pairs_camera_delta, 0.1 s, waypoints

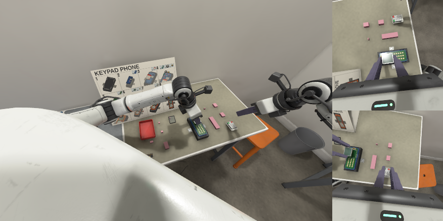R 368 11 536, -13 24 96, 95 -24 19, 18. L 155 41 580, 40 45 80, 30 75 -58, 41. Base. Head 28 52. Camera 558, 0 -62 -79

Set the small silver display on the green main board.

R: position x=+0 y=+0 z=+0 rotation rx=-0.1 ry=+0.2 rz=+0.1 | L: position x=+5 y=+5 z=+10 rotation rx=+0.0 ry=+0.2 rz=-0.2 grip=-4 | base forward=+0 left=+0 turn_left=+0.0 | head pan=-0.4 tilt=+0.0
